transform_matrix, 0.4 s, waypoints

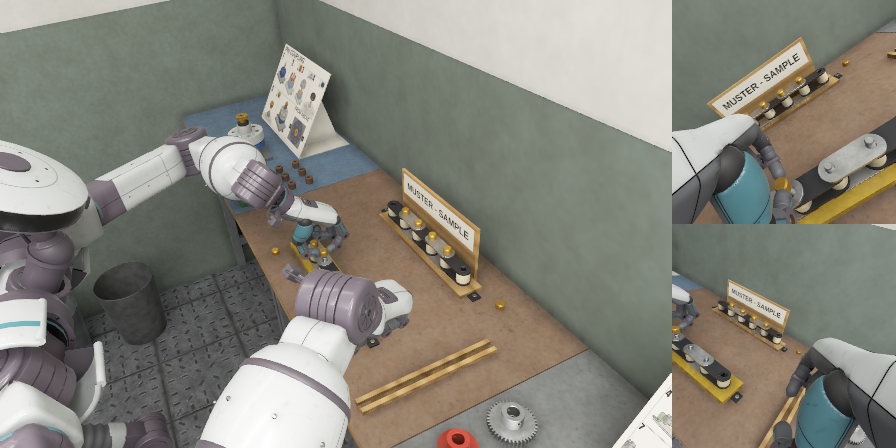R 636 -335 1024, -6 25 -97, 97 26 0, 21, tips 24 29 134, 25 87 135, 9 54 93. L 688 33 924, 1 0 -100, -100 0 -1, 5, tips 24 -39 133, 27 -74 135, 9 -55 79. Base. Camera 391 -887 1693, 28 77 -58, 91 -41 -10
right matrix: -0.251 0.966 -0.063 0.636 0.934 0.258 0.248 -0.335 0.256 0.004 -0.967 1.024; gripper: 0.021; thumb: 0.024 0.029 0.134; index: 0.025 0.087 0.135; middle: 0.009 0.054 0.093
left matrix: 0.003 -1.000 0.007 0.688 -1.000 -0.003 0.002 0.033 -0.002 -0.007 -1.000 0.924; gripper: 0.005; thumb: 0.024 -0.039 0.133; index: 0.027 -0.074 0.135; middle: 0.009 -0.055 0.079
base: 0.000 0.000 0.000

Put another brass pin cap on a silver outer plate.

right thumb: 0.024 0.030 0.134; middle: 0.009 0.054 0.092
left matrix: 0.003 -1.000 0.003 0.688 -1.000 -0.003 -0.001 0.033 0.001 -0.003 -1.000 0.914; gripper: 0.000; thumb: 0.025 -0.045 0.131; index: 0.028 -0.070 0.133; middle: 0.009 -0.055 0.080
base: 0.000 0.001 0.000
